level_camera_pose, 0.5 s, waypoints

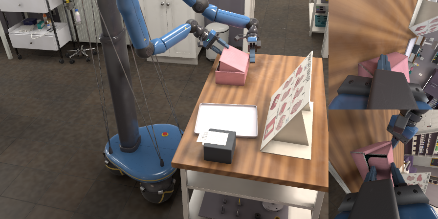R 266 874 1848, 77 59 -23, 57 -81 -17, 43. L 418 937 1815, -11 64 -76, -18 -77 -62, 0. Base. Camera 990, -4 56 83, 100 8 0
R566719712577559477557419483043 L604734704489564424482423438000 B500500500

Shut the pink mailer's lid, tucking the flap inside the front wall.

R562723713536593490589463474064 L604735704489564424482423438000
